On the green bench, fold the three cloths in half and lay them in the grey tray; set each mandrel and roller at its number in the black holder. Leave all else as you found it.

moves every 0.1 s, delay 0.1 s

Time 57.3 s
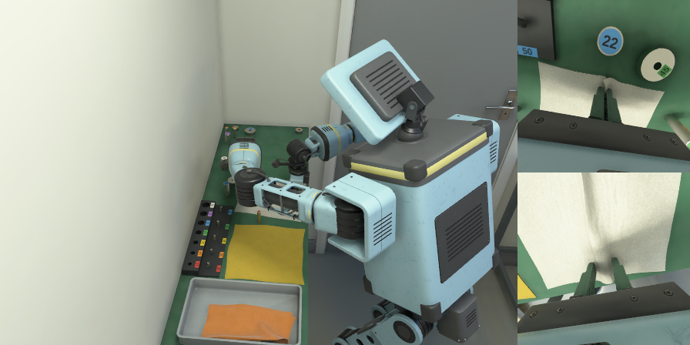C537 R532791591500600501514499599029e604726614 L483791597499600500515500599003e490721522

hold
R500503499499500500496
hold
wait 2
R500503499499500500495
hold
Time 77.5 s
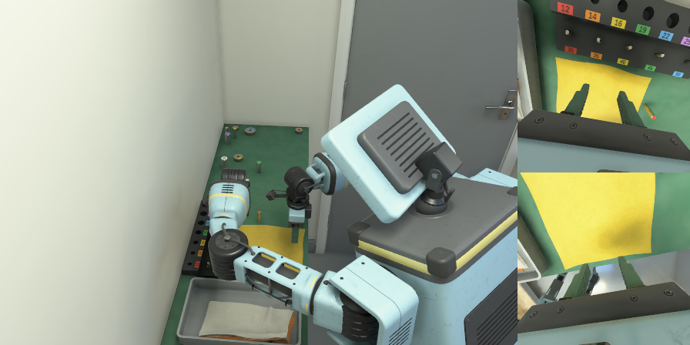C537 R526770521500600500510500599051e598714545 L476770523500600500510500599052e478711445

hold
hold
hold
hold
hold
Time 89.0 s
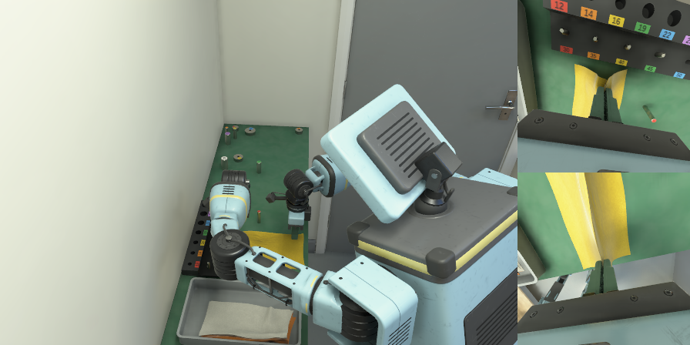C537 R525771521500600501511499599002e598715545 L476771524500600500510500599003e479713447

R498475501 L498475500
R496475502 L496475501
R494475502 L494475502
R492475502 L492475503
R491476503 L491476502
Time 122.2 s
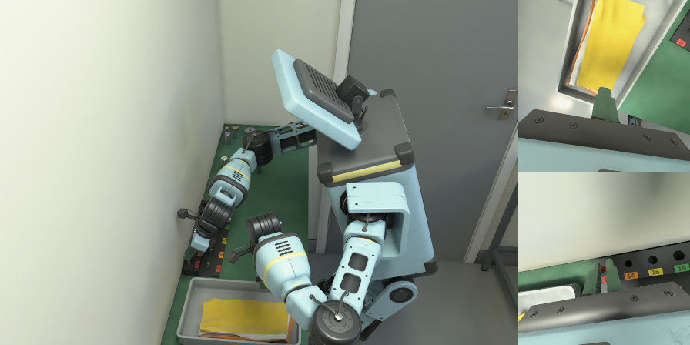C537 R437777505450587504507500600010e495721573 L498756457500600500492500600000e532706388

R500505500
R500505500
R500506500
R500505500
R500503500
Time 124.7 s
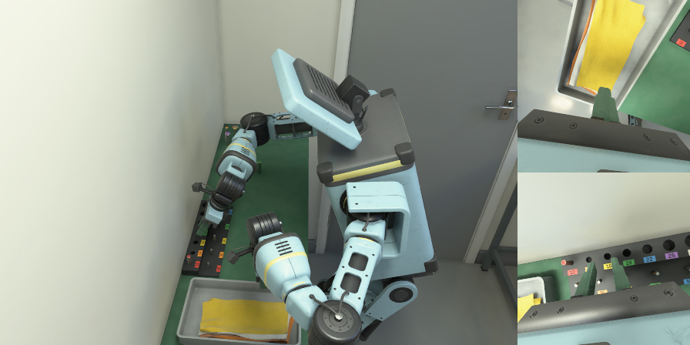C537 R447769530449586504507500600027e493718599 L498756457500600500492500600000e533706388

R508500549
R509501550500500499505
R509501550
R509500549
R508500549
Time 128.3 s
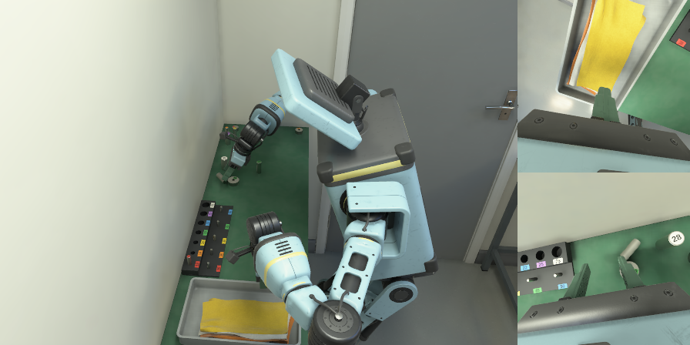C537 R464772606450587504508500600058e535714664 L498756457500600500492500600000e532706388

R511513522501502500503
R509514518
R507515513
R504515508
R502515504
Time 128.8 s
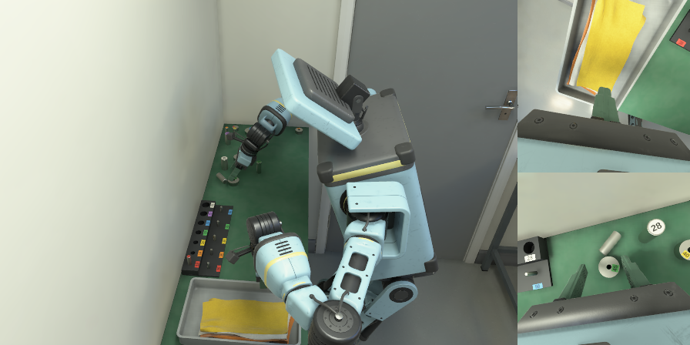C537 R469780616450587506510499599062e545715668 L498756457500600500492500600000e533706388

R500515501
R500514500
R500512500
R500510500
R500506500
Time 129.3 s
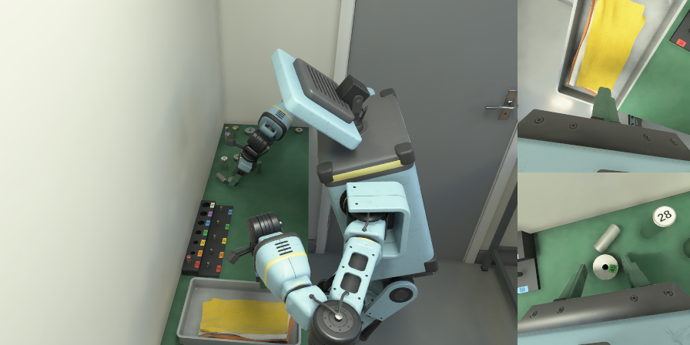C537 R470787616451587506510499599062e546718668 L498756457500600500492500600000e532706388

hold
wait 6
R500500501500500500486
R500500502500500500460
R500500501500500500460
R500500500500500500460
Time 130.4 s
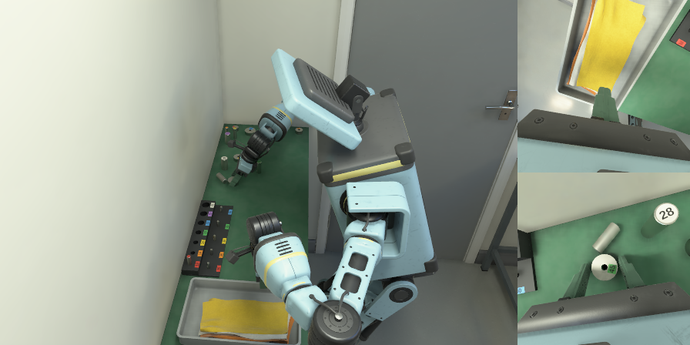C537 R470788617451587506510499599045e546718668 L498756457500600500492500600000e532706388

R500500500500500500490
R500500500500500500490
R500500500500500500490
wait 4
R501496500
R502492500
R502487499
R502485497
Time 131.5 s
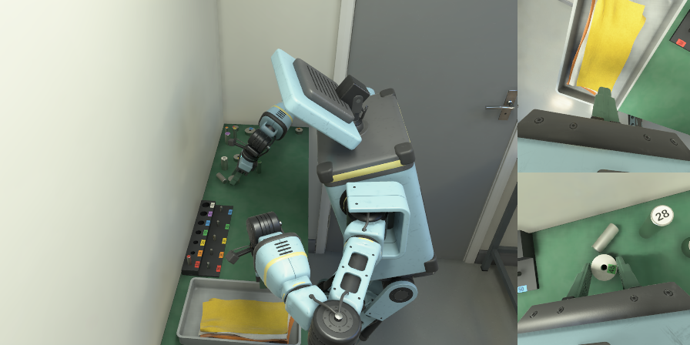C537 R470786617451587506510499599044e546718668 L498756457500600500492500600000e532706388

R501483494
R501482491
R499481485e489494497
R498482480e483495494
R497485474e478498490
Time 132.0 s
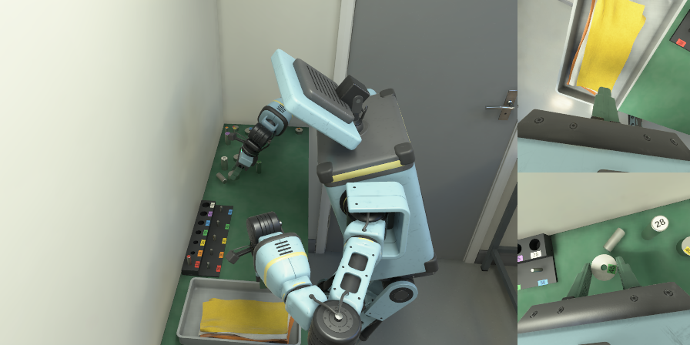C537 R470776610451587506510499599044e542715667 L498756457500600500492500600000e532706388

R495489469
R493493465
R492497462
R491498460
R491500459
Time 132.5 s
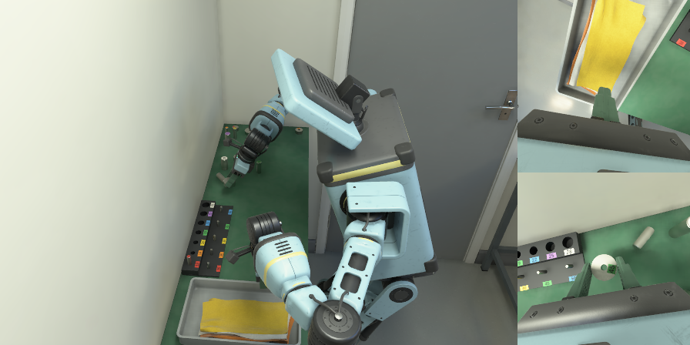C537 R466772591450587506511499599044e525717656 L498756457500600500492500600000e532706388

R492500459
R492500459e468503468
R491500460
R492501461
R493502464
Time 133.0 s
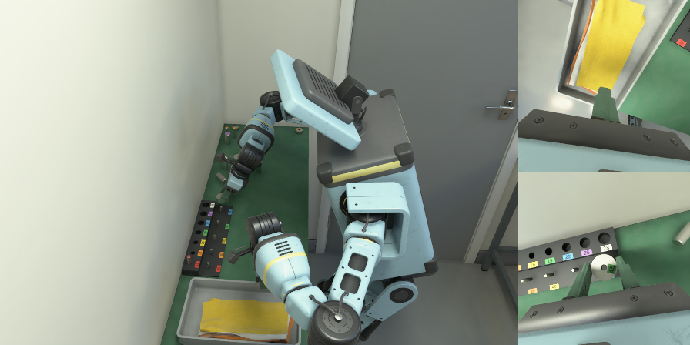C537 R461773570450586507511499599044e510719642 L498756457500600500492500600000e532706388

R494505468
R495506474
R496507480
R498509486
R499509490
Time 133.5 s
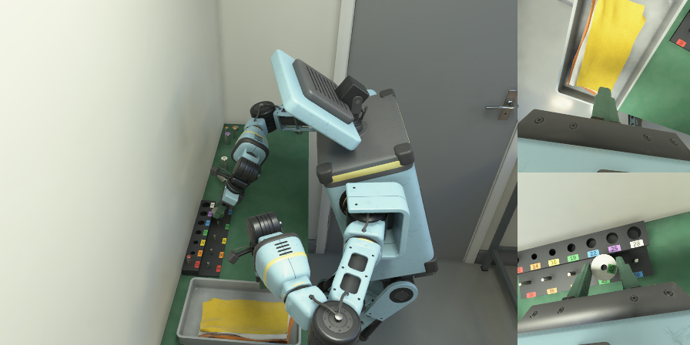C537 R458777555450586507511499599044e501723626 L498756457500600500492500600000e532706388

R499508494
R499507497
R500504499
hold
hold
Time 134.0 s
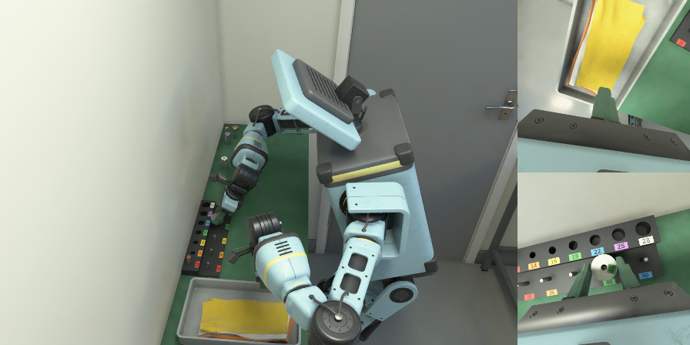C537 R457780553450586506510499599044e501725624 L498756457500600500492500600000e532706388

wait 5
R500502500
R501504501
R501504501
R500503500
R500503500
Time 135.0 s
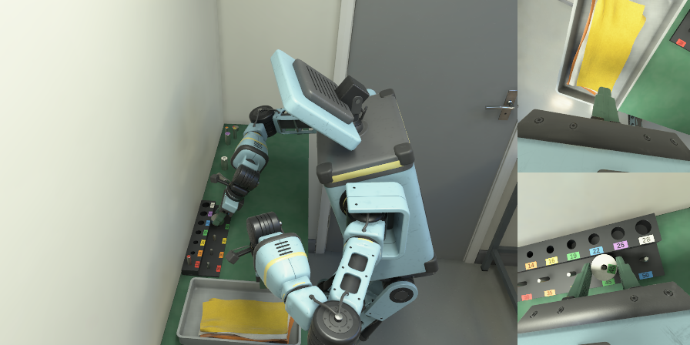C537 R458781554450586506510499599044e501725625 L498756457500600500492500600000e532706388

R500504500
R500503501
R500502501
R500502501
hold
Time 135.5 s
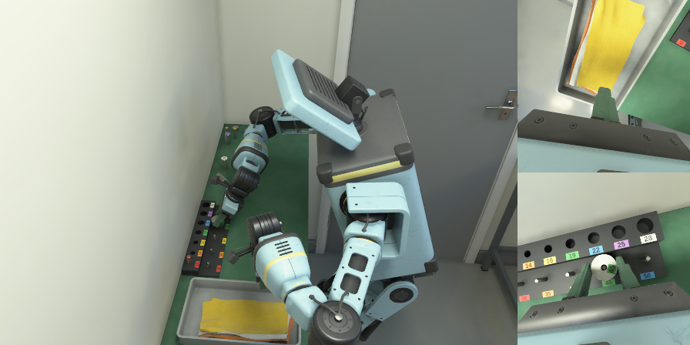C537 R458783553450586506510499599044e501726624 L498756457500600500492500600000e532706388

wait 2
R500500501
R500502501
R500504501
R500506501
R500506501
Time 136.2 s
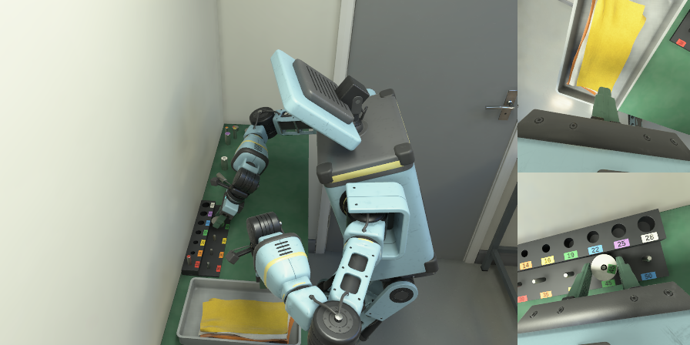C537 R458785553450586506510499599044e502727624 L498756457500600500492500600000e532706388

R500505501
R500504501
R500503501
R500502501
hold
hold
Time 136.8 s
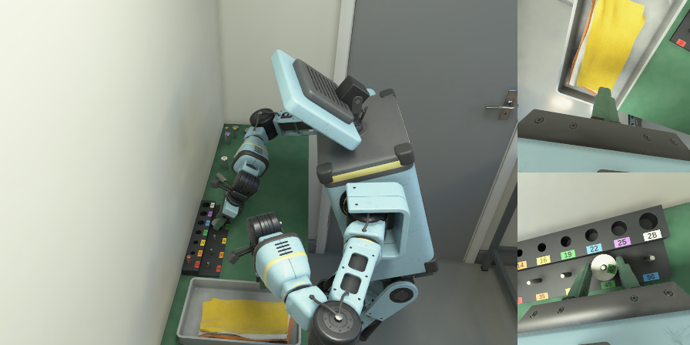C537 R458787553450586506510499599044e502728624 L498756457500600500492500600000e532706388

hold
hold
hold
hold
hold
R500502501500500499510
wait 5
R500495499
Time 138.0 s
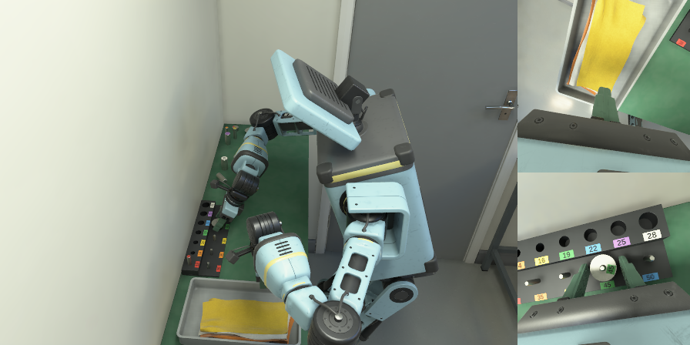C537 R458787554451587506510499599054e502728624 L498756457500600500492500600000e532706388

R500489500
R500485501
R501483504500501500500
R502480508500503500500
R502478512500505500500
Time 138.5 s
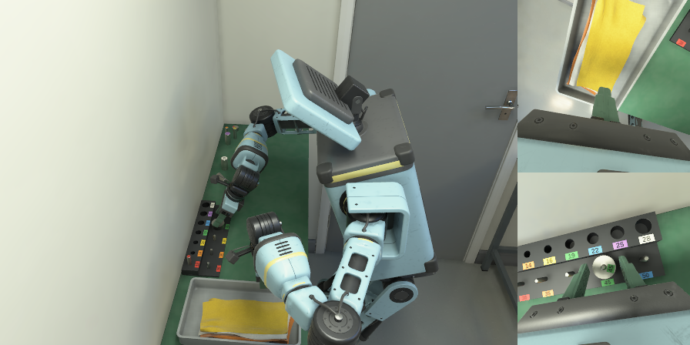C537 R458780555450587507511499599054e502724626 L498756457500600500492500600000e532706388

R503478517500506500500
R503481522500508500497
R502485528501511500500
R501490533501513500497
R500495537500514500500
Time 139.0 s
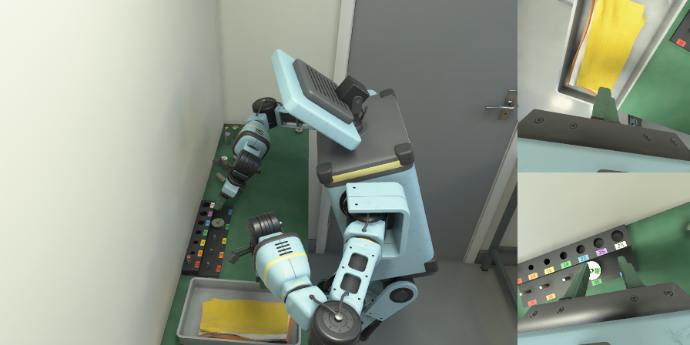C537 R460770567452586515527499596050e505719634 L498756457500600500492500600000e532706388

R499498540500515500500
R498501541500516500500
R498502543500517500495
R499502543500516500500
R499501542501516500500
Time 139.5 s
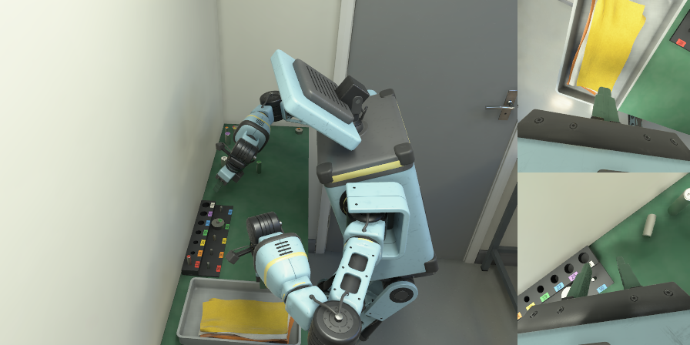C537 R459769587457586527552499585045e511719643 L498756457500600500492500600000e532706388

R499502542501516500500
R499503541500516500496
R499505537500515500500
R499508532500514500500
R499512526500511500500
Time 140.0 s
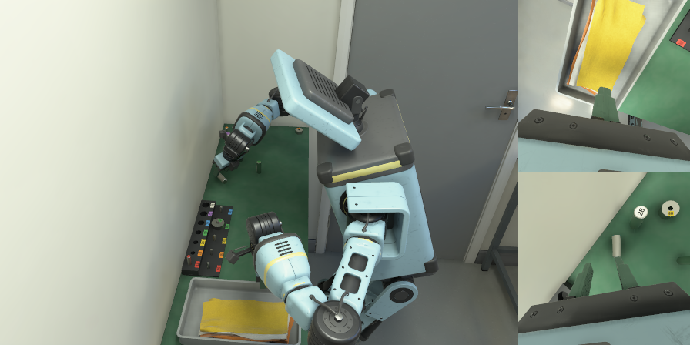C537 R459771611468586539577499564041e521719653 L498756457500600500492500600000e532706388

R499515520500508500500
R499515514500505500500
R499513509500503500500
R499508504501502500500
hold
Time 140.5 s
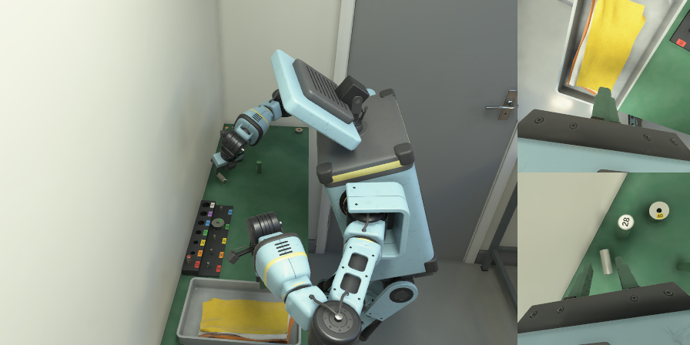C537 R459778620473586542584499555041e523721654 L498756457500600500492500600000e532706388

R500500500
hold
hold
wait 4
R500503500
R500507500
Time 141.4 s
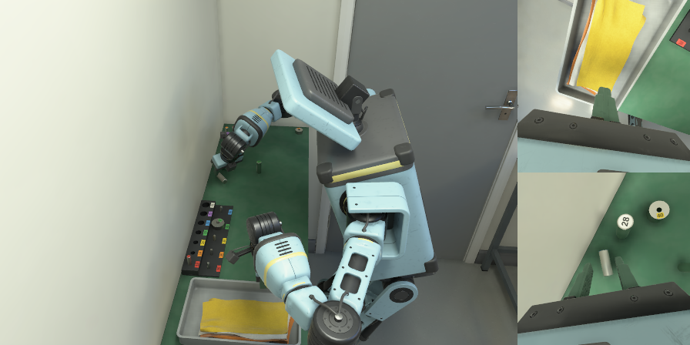C537 R459779620473586543584499554041e523721654 L498756457500600500492500600000e532706388

R500511500
R500513501499500500497
R500515501
R500515501
R500512500
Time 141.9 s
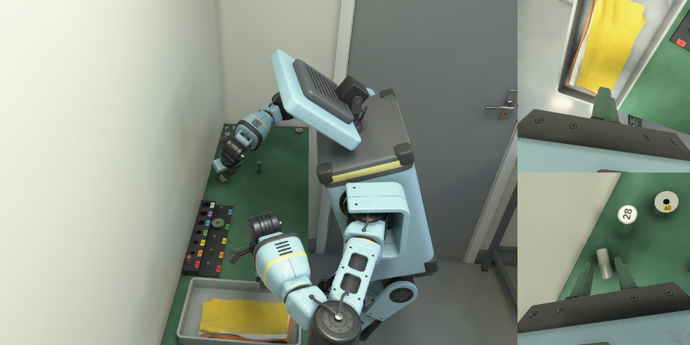C537 R459786620473586543584499554038e523724654 L498756457500600500492500600000e532706388

R500508500
R500504500
hold
hold
R500499500500500500487
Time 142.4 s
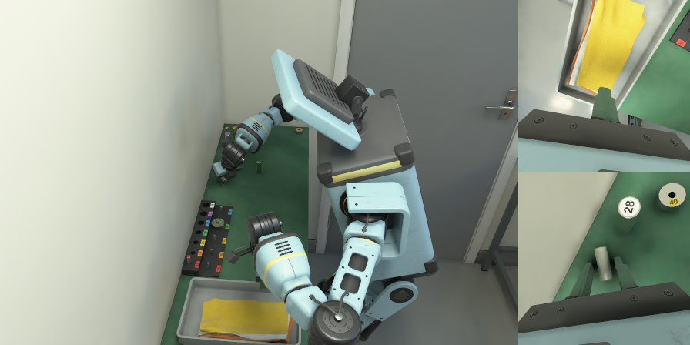C537 R459789621473586543584499554038e523726653 L498756457500600500492500600000e532706388

hold
hold
R500500500
R500500500500500500474
hold
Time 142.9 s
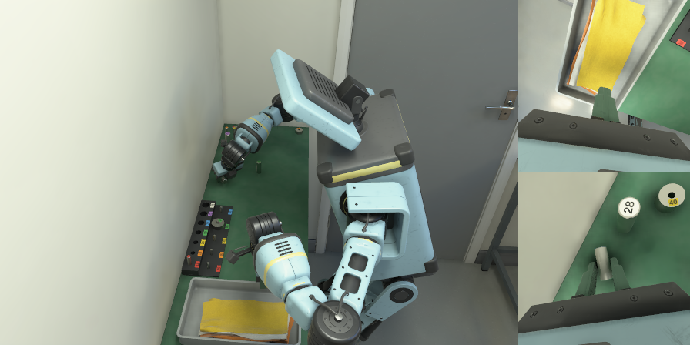C537 R459789621473586543584499554021e523726653 L498756457500600500492500600000e532706388

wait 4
R501496499
R502492498
R504489497
R507489495
R511490492501499500500
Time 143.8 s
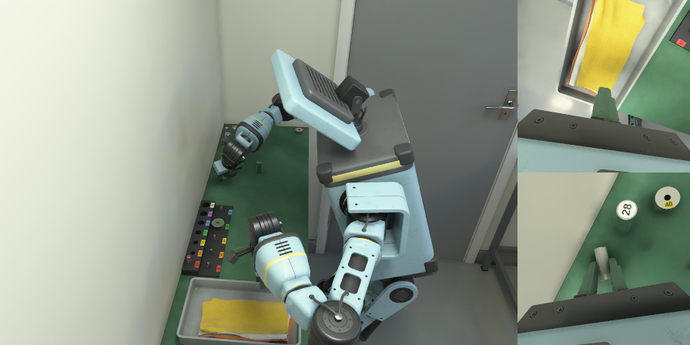C537 R460786620473586543584499554021e523725654 L498756457500600500492500600000e532706388

R516493489501497500500
R521496486500496500500
R524498483500496500500
R526499481500496500500
R527500480500495499500
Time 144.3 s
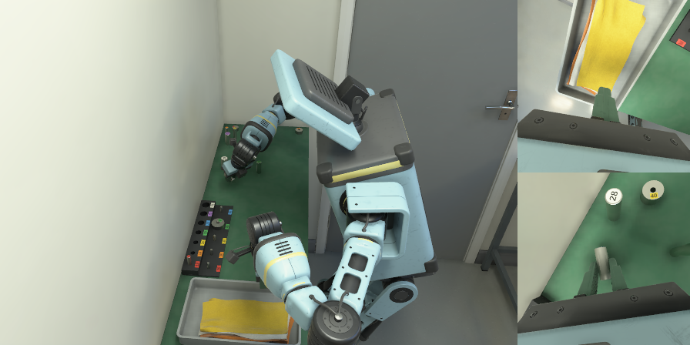C537 R469782613470586542581500559021e525724655 L498756457500600500492500600000e532706388

R527500481500495499500
R525501482500496500500
R523502484500496500500
R519503487500497500500
R514505490500498500500
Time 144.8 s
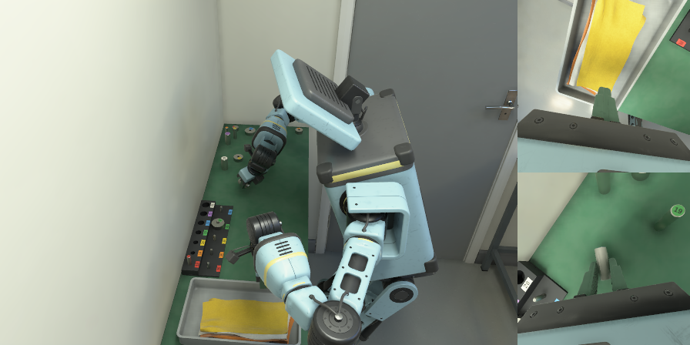C537 R483783603467586539575499566021e525727654 L498756457500600500492500600000e532706388

R510508493e497503496
R507509495
R504508497
R503508498
R502506499
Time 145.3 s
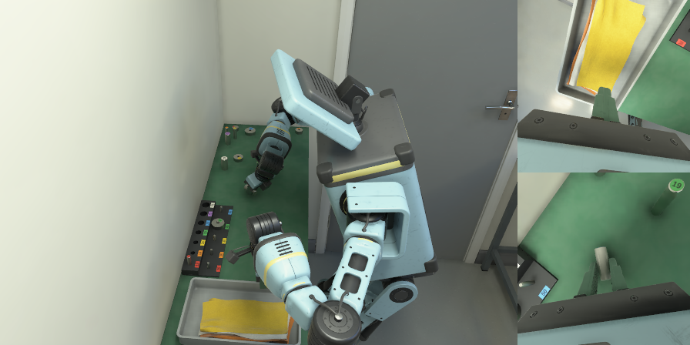C537 R488787599466586538574499567021e524730652 L498756457500600500492500600000e532706388

R501503499
hold
hold
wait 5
R502499497
R504498494e493496496
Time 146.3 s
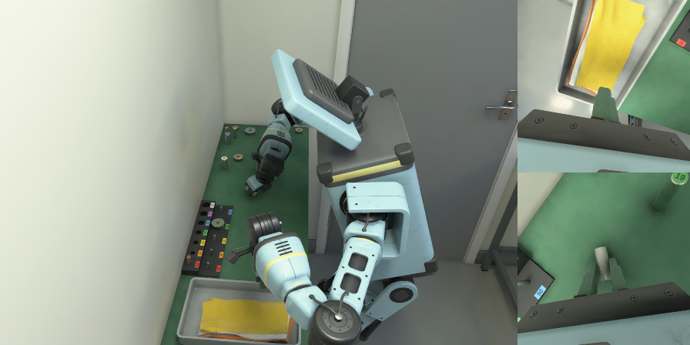C537 R489788598466586538574499567021e523731651 L498756457500600500492500600000e532706388

R505496492e491494494
R505495491e491495493
R506496491e491496492
R506498490e489496491
R506500490e490497491
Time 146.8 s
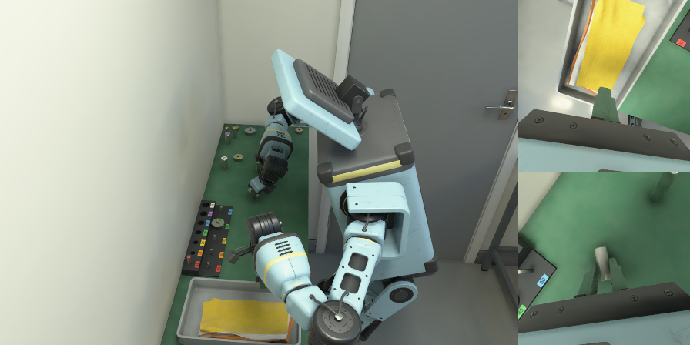C537 R492787594466586538574500567021e519729648 L498756457500600500492500600000e532706388

R506501491e491498491
R506502492e492498491
R505503492e492498491
R504502493e492497492
R503502495e493497493
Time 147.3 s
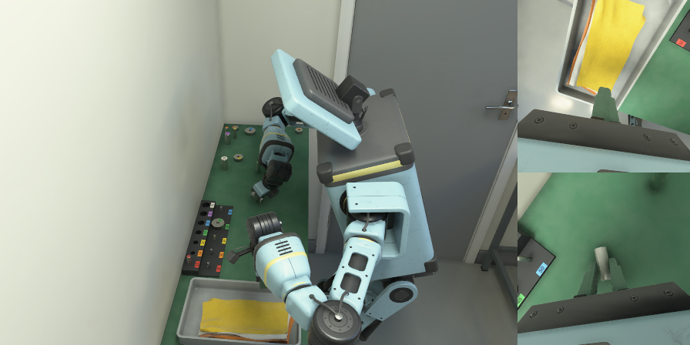C537 R495788589466586538574500567021e514727644 L498756457500600500492500600000e532706388

R502501497e496498496
R501500499500500499500
hold
hold
R500501500500500500513
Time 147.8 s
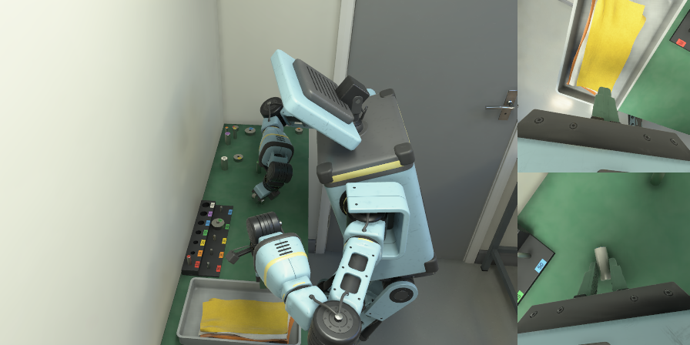C537 R495788588467586538574499567021e512726642 L498756457500600500492500600000e532706388

hold
hold
hold
hold
hold
R500499501498500498500
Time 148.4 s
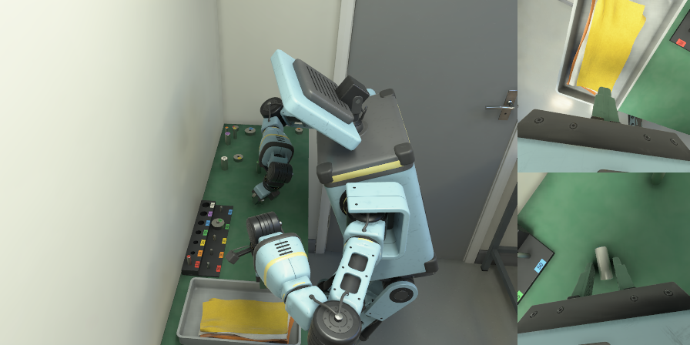C537 R495789588467586538574499567034e512727642 L498756457500600500492500600000e532706388

R499497501495500495506
R499497500491500492500
R500498500489500490500
R500498501489501490500
R499498501488501490500
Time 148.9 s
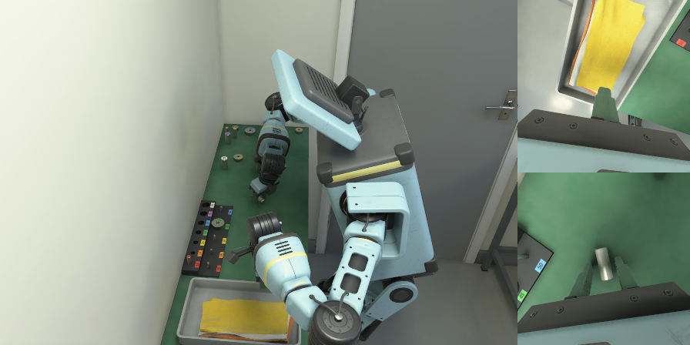C537 R495788588479594525574499567040e517724648 L498756457500600500492500600000e532706388

R499499500488500489500
R499499500488500489500
R499500500488500490500
R499500501488500490500
R499499501488500489500
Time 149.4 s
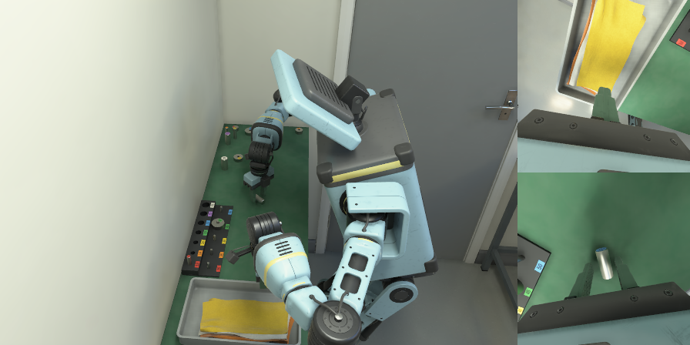C537 R495787588498600503574499567040e525721656 L498756457500600500492500600000e532706388

R499499501489500489500
R499499500489500490500
R499500501488500490500
R498500501488500489500
R498500502488501489500
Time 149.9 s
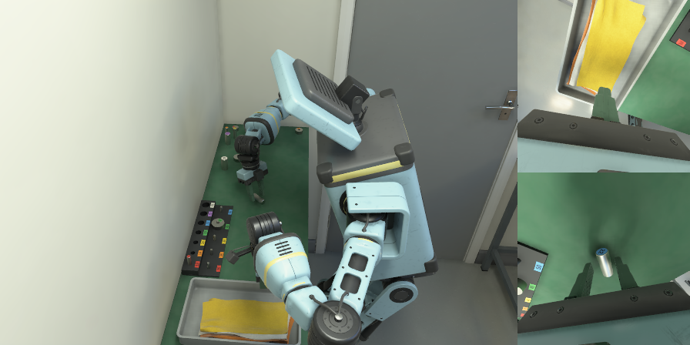C537 R495787589519596481574499567040e530721659 L498756457500600500492500600000e532706388

R498499501488501490500
R498500502488500490500
R498500501489500490500
R499501500489500490500
R500501500489500490500e497505496
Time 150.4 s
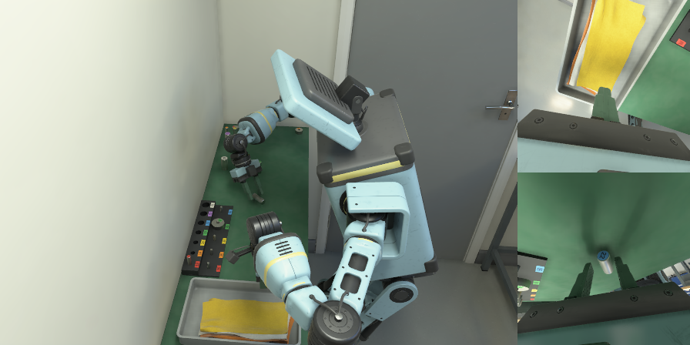C537 R494787589536584460575499567040e531724659 L498756457500600500492500600000e532706388

R500501500490500491500
R500502500493500493500
R501503500495500495500
R500501500497500498500
hold
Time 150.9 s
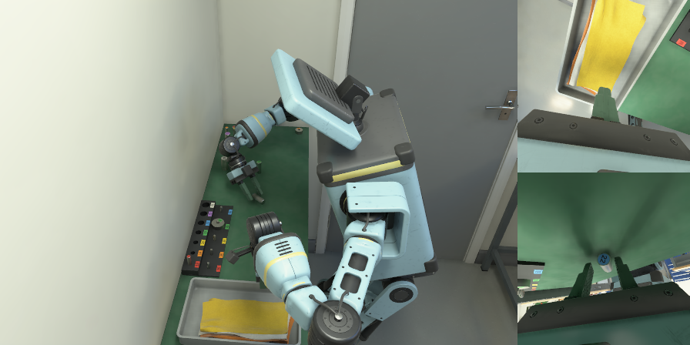C537 R494788589547571448575499567040e530728658 L498756457500600500492500600000e532706388

hold
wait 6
R501501501500500499486
R501501502500500499460
R501501502
hold
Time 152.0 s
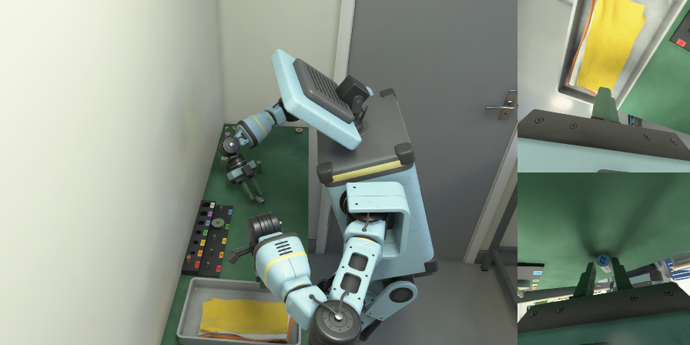C537 R494788590547571448574499567021e530728658 L498756457500600500492500600000e532706388

hold
hold
hold
R500495500501500501500
R500490501
R499485500501500502500
